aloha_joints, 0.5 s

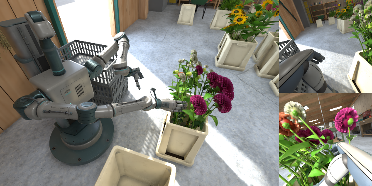R joints 91 -22 66 44 1 28 -26, 638 370 486, 24 85 -48, 94 -7 35, 93, tips 15 -13 121, 21 107 117, 4 108 121, -12 108 118, -28 108 94. L joints 169 67 32 140 17 161 -79, 374 334 554, 41 17 -90, 38 -92 0, 93, tips 15 10 122, 21 -103 119, 4 -105 123, -13 -106 119, -28 -102 98. Torso joints 263. Camera 759 -301 1146, -38 62 -68, 84 54 2
[2.953, 1.166, 0.552, 2.442, 0.293, 2.812, -1.387, 1.00, 0.015, 0.010, 0.122, 0.021, -0.103, 0.119, 0.004, -0.105, 0.123, -0.013, -0.106, 0.119, -0.028, -0.102, 0.098, 1.595, -0.392, 1.158, 0.769, 0.015, 0.485, -0.448, 1.00, 0.015, -0.013, 0.121, 0.021, 0.107, 0.117, 0.004, 0.108, 0.121, -0.012, 0.108, 0.118, -0.028, 0.108, 0.094, 0.263]

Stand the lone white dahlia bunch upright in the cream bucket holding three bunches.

[2.953, 1.166, 0.552, 2.442, 0.293, 2.812, -1.386, 1.00, 0.015, 0.010, 0.122, 0.021, -0.103, 0.119, 0.004, -0.105, 0.123, -0.013, -0.106, 0.119, -0.028, -0.102, 0.098, 1.711, -0.216, 1.164, 1.069, 0.004, 0.590, -0.439, 1.00, 0.014, -0.013, 0.120, 0.021, 0.107, 0.117, 0.004, 0.108, 0.121, -0.012, 0.108, 0.118, -0.028, 0.105, 0.095, 0.263]
